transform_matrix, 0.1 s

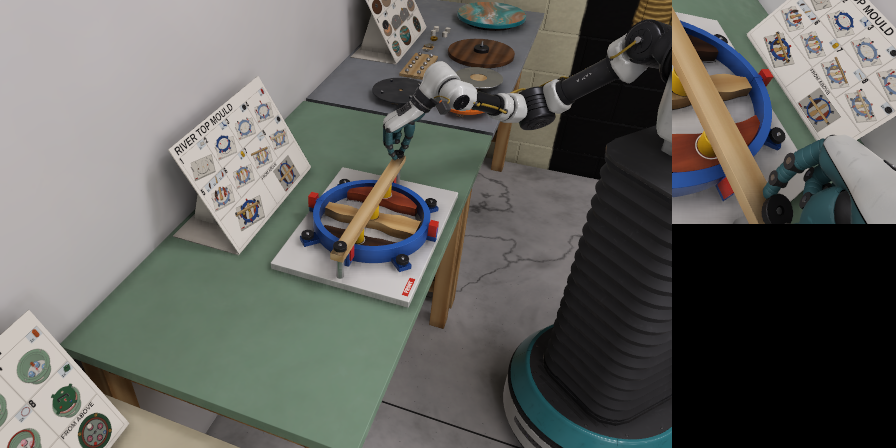R 519 -470 117, 0 0 -100, 94 -33 0, 3, tips 0 33 124, 29 57 125, 6 45 70, -10 41 62, -22 40 56. Base. Camera 1298 706 970, -35 -70 -61, -89 46 -1
matrix: 0.334 0.943 -0.003 0.519 0.943 -0.334 0.001 -0.470 0.000 -0.003 -1.000 0.117; gripper: 0.003; thumb: 0.000 0.033 0.124; index: 0.029 0.057 0.125; middle: 0.006 0.045 0.070; ring: -0.010 0.041 0.062; little: -0.022 0.040 0.056
base: 0.000 0.000 0.000

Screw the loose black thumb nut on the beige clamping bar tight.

matrix: 0.334 0.943 -0.002 0.519 0.943 -0.334 0.000 -0.470 -0.001 -0.002 -1.000 0.117; gripper: 0.000; thumb: 0.011 0.040 0.123; index: 0.024 0.048 0.122; middle: 0.006 0.045 0.069; little: -0.021 0.040 0.055
